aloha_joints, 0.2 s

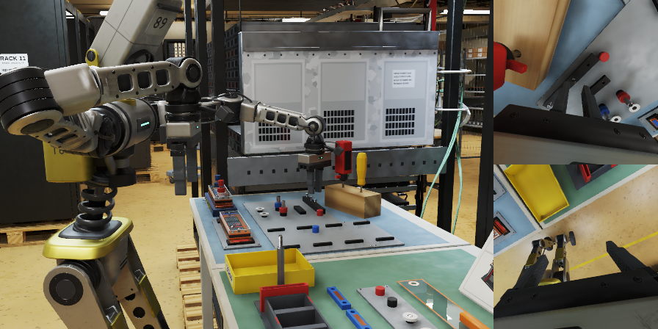R joints -8 104 32 135 -63 96 -129, 273 -297 230, 0 0 -100, 0 -100 0, 110. L joints 95 39 -112 56 -76 77 -31, 570 340 67, 0 0 -100, -72 -70 0, 24. Torso joints 432. Base. Camera 450 -1207 424, -6 98 -17, 100 6 -2
[1.664, 0.678, -1.950, 0.979, -1.325, 1.349, -0.539, 0.22, -0.147, 1.822, 0.563, 2.348, -1.105, 1.675, -2.249, 1.00, 0.432, 0.000, 0.000, 0.000]

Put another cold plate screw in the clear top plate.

[1.662, 0.676, -1.950, 0.970, -1.329, 1.345, -0.545, 0.22, -0.147, 1.822, 0.563, 2.347, -1.105, 1.675, -2.249, 1.00, 0.432, 0.000, 0.000, 0.000]
